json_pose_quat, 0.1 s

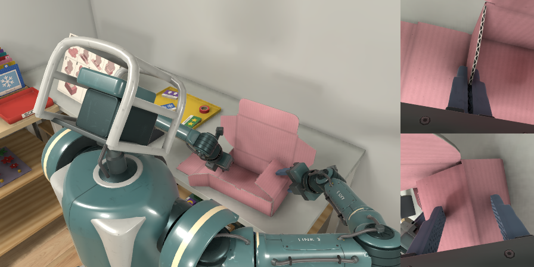R 528 -155 83, 28 72 -64, 7 -68 -73, 60. L 501 77 32, 53 5 -85, 8 -100 0, 2. Base. Camera -253 -480 882, 60 53 -60, 65 -76 -2
{"right": {"position": [0.528, -0.155, 0.083], "rotation": [0.401, -0.905, 0.026, -0.140], "gripper": 0.060}, "left": {"position": [0.501, 0.077, 0.032], "rotation": [0.013, -0.961, -0.039, -0.275], "gripper": 0.002}, "base": [0.000, 0.000, 0.000]}

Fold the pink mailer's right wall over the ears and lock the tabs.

{"right": {"position": [0.528, -0.146, 0.074], "rotation": [0.309, -0.937, 0.008, -0.161]}, "left": {"position": [0.500, 0.076, 0.031], "rotation": [0.009, -0.961, -0.035, -0.274], "gripper": 0.003}}
